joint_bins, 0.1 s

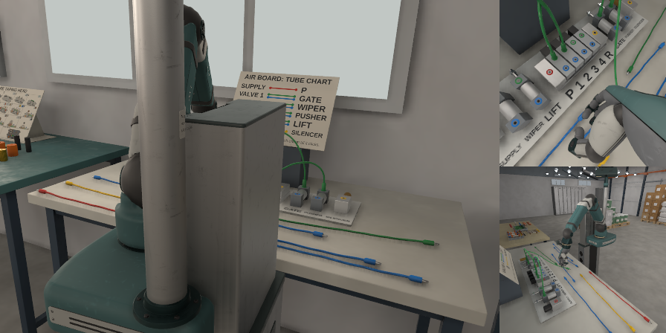R joints 75 33 97 36 109, 239 -564 121, 65 -22 -73, -76 -9 -65, 10, tips 18 29 106, 18 65 108, 7 43 74. Torso joints 648. Base. Camera -286 552 502, 29 -91 -29, -95 -31 4

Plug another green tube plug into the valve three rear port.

128 128 128 128 128 26 128 128 128 128 128 128 128 128 128 128 113 128 128
